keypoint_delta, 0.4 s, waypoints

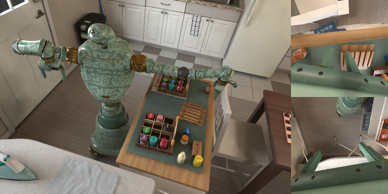R -497 812 955, 0 100 0, 99 0 -11, 110. L 573 991 1044, -2 100 -4, -57 -5 -82, 35. Base. Camera 1149, 5 70 71, 100 -6 0

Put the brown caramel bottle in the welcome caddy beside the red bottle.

R500500500500500501500500500 L513506634526501494482499513 B500500500
